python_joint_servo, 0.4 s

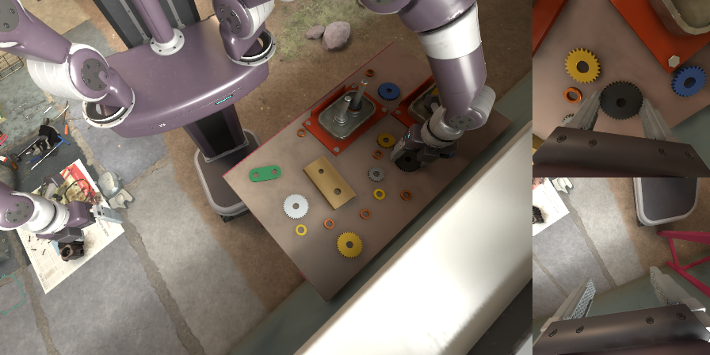R joints 38 12 37 115 0 16 -38, 284 -362 861, 0 0 -100, 0 100 0, 94. L joints 34 46 23 68 0 42 -74, 467 457 835, 1 0 -100, 65 76 1, 66. Torso joints 678. Base. Camera 567 42 1453, -34 7 -94, 42 91 -8
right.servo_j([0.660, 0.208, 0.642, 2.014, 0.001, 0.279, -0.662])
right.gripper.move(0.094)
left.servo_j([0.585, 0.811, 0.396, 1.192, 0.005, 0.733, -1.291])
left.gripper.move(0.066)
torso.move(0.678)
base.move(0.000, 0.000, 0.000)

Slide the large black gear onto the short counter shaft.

right.servo_j([0.662, 0.207, 0.642, 2.014, 0.002, 0.278, -0.664])
left.servo_j([0.587, 0.787, 0.393, 1.205, 0.004, 0.750, -1.292])
left.gripper.move(0.056)
